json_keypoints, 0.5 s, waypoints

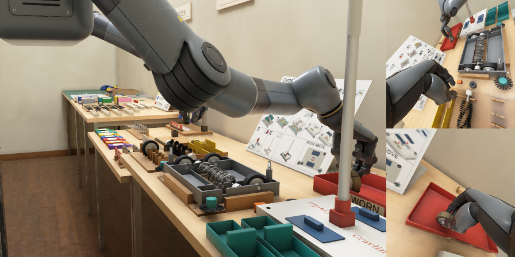R 679 -161 891, 1 -1 -100, 99 -17 1, 11, tips 17 33 123, 25 61 125, 6 60 124, -14 43 56. L 446 260 973, -1 0 -100, -68 73 1, 12, tips 17 -33 123, 25 -61 125, 6 -61 124, -13 -40 66. Base. Camera 43 -846 1130, 34 92 -16, 94 -35 0
{"right": {"points": [678.4, -160.1, 1011.0, 664.0, -158.2, 890.9, 694.3, -163.3, 891.1], "thumb": [16.9, 33.4, 123.3], "index": [24.7, 60.7, 124.7], "middle": [5.6, 60.4, 124.2], "ring": [-13.6, 43.0, 56.4]}, "left": {"points": [447.2, 260.1, 1092.5, 434.9, 272.2, 972.7, 456.7, 248.8, 972.4], "thumb": [16.6, -32.6, 123.4], "index": [24.8, -61.3, 124.6], "middle": [5.6, -60.7, 124.3], "ring": [-13.1, -39.9, 66.4]}, "base": [0.0, 0.0, 0.000]}

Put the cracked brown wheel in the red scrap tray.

{"right": {"points": [678.4, -160.3, 998.1, 663.3, -158.4, 878.0, 694.8, -163.9, 878.2], "thumb": [17.0, 32.1, 123.4], "index": [24.7, 61.9, 124.7], "middle": [5.6, 61.5, 124.1], "ring": [-13.5, 43.1, 56.4]}, "left": {"points": [447.1, 260.1, 1092.5, 434.8, 272.1, 972.7, 456.6, 248.6, 972.4], "thumb": [16.7, -32.4, 123.4], "index": [24.8, -61.9, 125.1], "middle": [5.6, -60.6, 124.7], "ring": [-13.2, -40.3, 66.3]}, "base": [-0.1, 0.0, 0.000]}
